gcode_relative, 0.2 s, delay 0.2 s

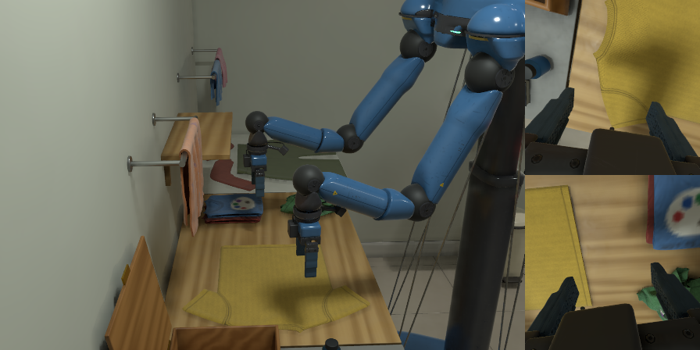R 602 -199 182, 0 0 -100, 0 -100 0, 94. L 542 286 181, 0 0 -100, 0 -100 0, 94. Base. Camera 805 1435 901, -12 -92 -38, -99 14 -1

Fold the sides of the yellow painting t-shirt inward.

M100 (base) 7.2 6.3 -0.3
